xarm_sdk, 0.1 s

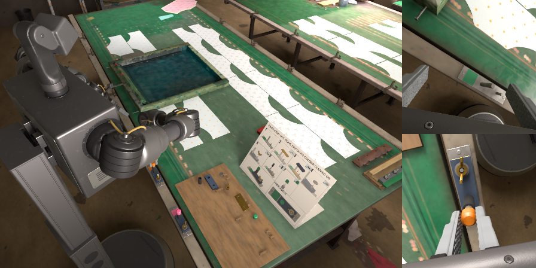R 346 51 865, 0 0 -100, -96 28 0, 20. L 429 427 939, 50 -18 -85, 0 -98 21, 110. Base. Camera -140 -758 1960, 51 50 -70, 69 -72 -1
right.set_servo_cartesian([345.8, 51.5, 864.6, -179.9, 0.2, -106.4])
right.set_gripper_position(153)
left.set_servo_cartesian([428.8, 427.2, 939.0, 166.4, -29.3, 7.0])
left.set_gripper_position(850)
base.move(0.0, 0.0, 0.0)

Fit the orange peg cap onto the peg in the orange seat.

right.set_servo_cartesian([345.9, 50.0, 861.8, -180.0, 0.2, -106.4])
right.set_gripper_position(0)
left.set_servo_cartesian([428.8, 426.9, 939.2, 166.4, -29.3, 6.9])
base.move(-0.1, 0.0, 0.0)
